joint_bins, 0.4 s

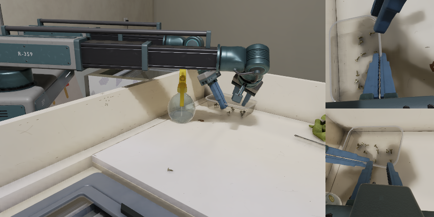R joints 15 167 167 45 -94 -60, 790 -190 1043, 12 70 -70, 76 -52 -39, 28. L joints -23 108 138 3 -60 154, 754 -135 1005, 45 -24 -86, -70 -69 -17, 2. Torso joints 722. Camera 444 -1089 1356, 9 93 -35, 100 -9 1

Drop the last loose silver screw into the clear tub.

152 104 104 122 159 135 88 128 128 128 128 128 128 0 128
